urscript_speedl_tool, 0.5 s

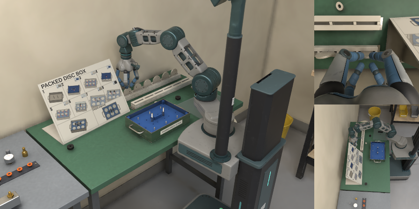R -165 926 1790, -1 100 -1, -100 -1 4, 26, tips 0 -22 157, 22 0 157, 0 23 157, -23 0 157. Base. Camera 1022, 0 51 86, 100 0 0

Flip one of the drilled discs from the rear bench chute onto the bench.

speedl(in_tool([0.002, 0.000, 0.028, 0.02, -0.02, 0.00]), a=5)
rq_move(211)
set_thumb([0.000, -0.003, 0.001])
set_index([0.000, 0.000, 0.000])
set_middle([0.000, 0.002, 0.000])
set_ring([-0.002, 0.000, 0.000])
set_base([0.000, 0.000, 0.000])
